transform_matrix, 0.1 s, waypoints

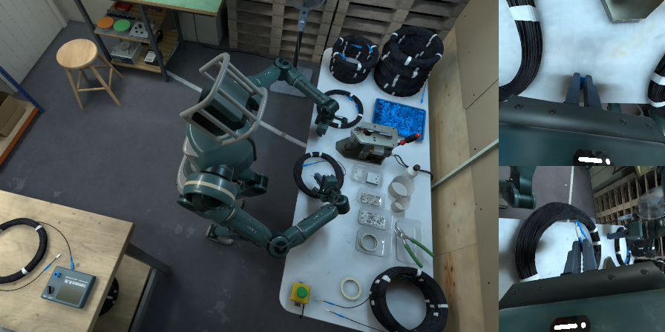R 434 71 826, -45 73 -52, -4 57 82, 5. L 424 349 762, 1 0 -100, -19 -98 0, 9. Base. Camera 276 -542 2053, -11 43 -90, 97 24 0
right matrix: -0.894 -0.040 -0.447 0.434 -0.389 0.567 0.726 0.071 0.224 0.823 -0.522 0.826; gripper: 0.005
left matrix: 0.981 -0.194 0.009 0.424 -0.194 -0.981 -0.002 0.349 0.009 0.000 -1.000 0.762; gripper: 0.009
base: 0.000 0.000 0.000

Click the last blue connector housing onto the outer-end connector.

right matrix: -0.894 -0.040 -0.446 0.434 -0.388 0.567 0.726 0.071 0.224 0.823 -0.523 0.826; gripper: 0.006
left matrix: 0.981 -0.193 0.010 0.423 -0.193 -0.981 -0.002 0.346 0.010 0.000 -1.000 0.779; gripper: 0.000
base: -0.001 0.000 0.000
